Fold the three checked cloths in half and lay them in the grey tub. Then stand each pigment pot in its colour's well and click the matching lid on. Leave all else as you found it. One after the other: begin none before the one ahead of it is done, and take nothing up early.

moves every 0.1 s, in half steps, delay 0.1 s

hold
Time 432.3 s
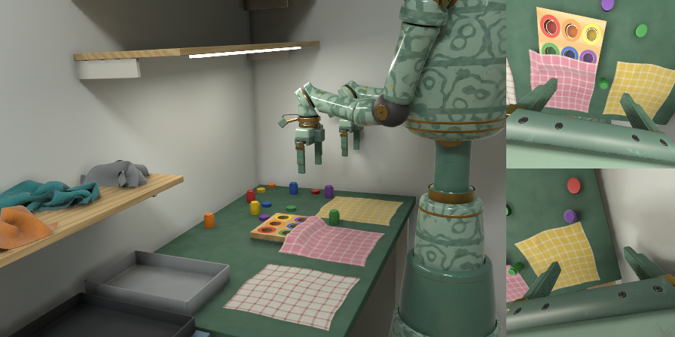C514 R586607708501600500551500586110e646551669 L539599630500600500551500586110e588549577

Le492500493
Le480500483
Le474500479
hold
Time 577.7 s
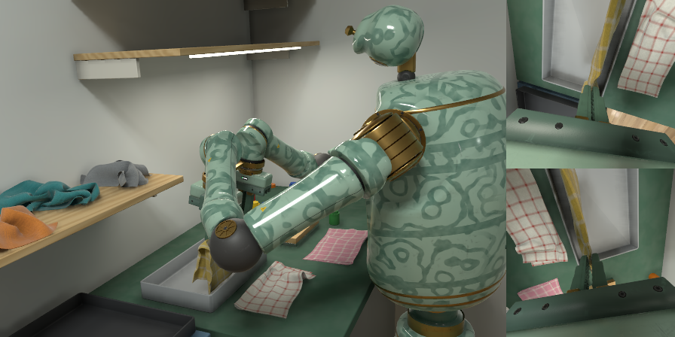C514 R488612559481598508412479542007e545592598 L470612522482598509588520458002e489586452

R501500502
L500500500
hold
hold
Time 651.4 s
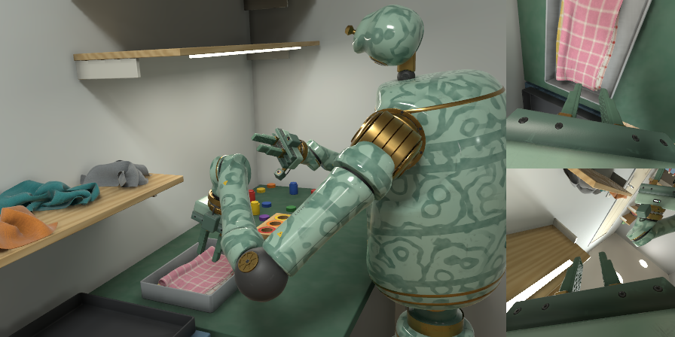C514 R501567576429470437531567433030e604607634 L467621522469594515585535459031e499599450

R562578507580482511500e541484515
R562588520581482509500e538482514
R560592535578482503500e537480515
R557592547576482500500e532478515
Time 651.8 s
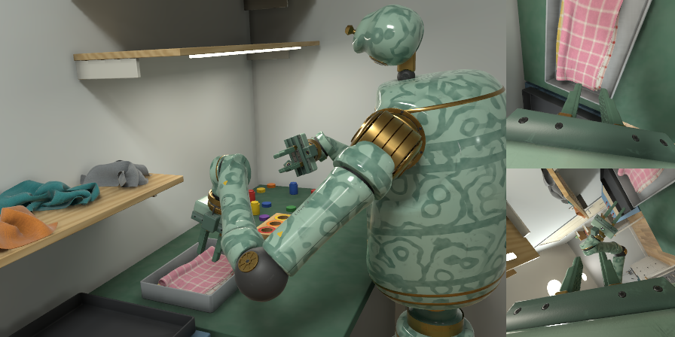C514 R513582577438502421529594480030e614604636 L467621522469594515585535459031e499599450

R556588562574484496500e530478514
R555582573572486493500e529478512
R553572583572486491500e524476512
R551562588566488489500e522476513
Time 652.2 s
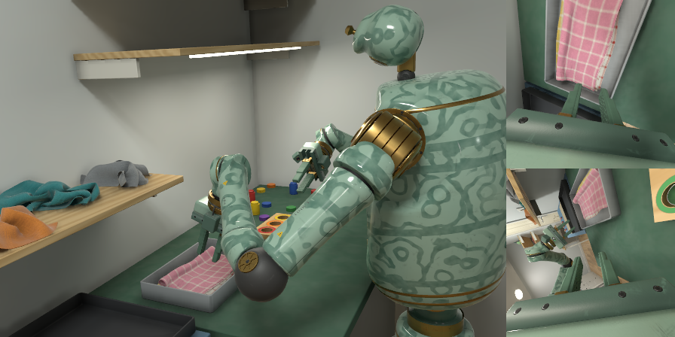C514 R528604590450552431529585543030e622600639 L467621522469594515585535459031e499599450

R550552591563490488500e521478512
R549538592558490486500e519480511
R546526591554492486500e514478511
R541518587549494486500e514480511
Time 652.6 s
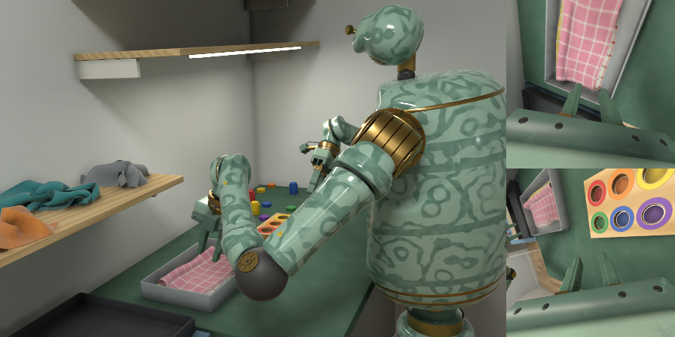C514 R539615610460582459529553580030e628596641 L467621522469594515585535459031e499599450

R538512580545494486500e512482510
R533504571538496487500e511484508
R531498563533496490500e509486504
R526496552527496491500e507488505
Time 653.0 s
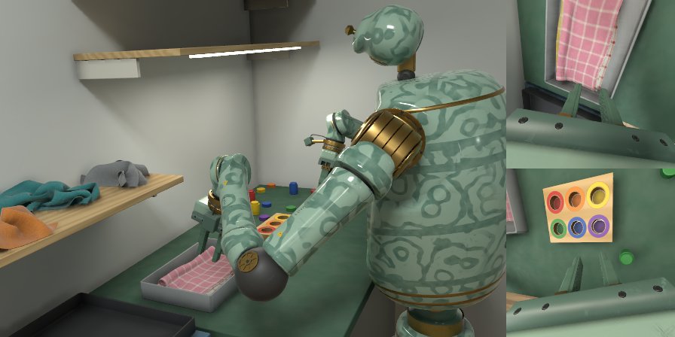C514 R547618628470595488528521594030e631592643 L467621522469594515585535459031e499599450

R520494539523498493500e505488506
R513494531517500494500e503490505
R510496520512500496500e501494502
R505498511e503496501
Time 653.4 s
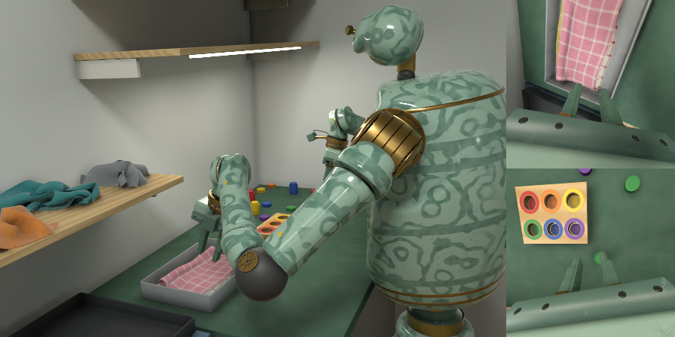C514 R552617636475597503526504596030e632590643 L467621522469594515585535459031e499599450

R504500503502500499500
hold
hold
R500498500 L503500505501494497500
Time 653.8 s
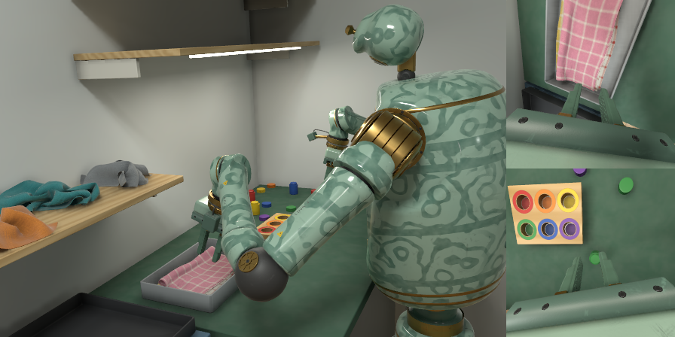C514 R553617639477597506526500596030e633589644 L467621522469594515585535459031e499599450

L505500515503488496500
L509500527502482495500
L511500535503474492500
L513502543504470491500
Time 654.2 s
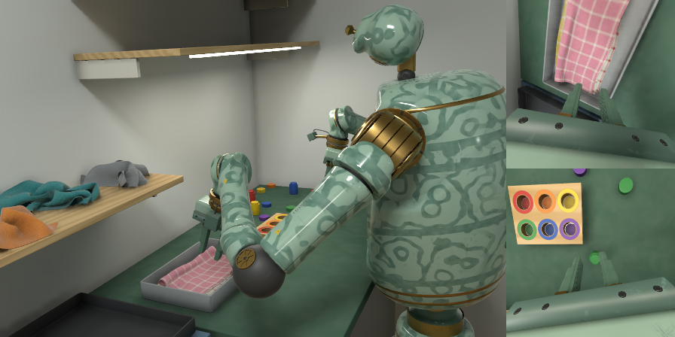C514 R553617639477597506526500596030e633589644 L468621524470594514588533465031e498599453

L514502545506468490500
L513500543505468488500e488494548
L513500543504468489497
L515502544504468491500
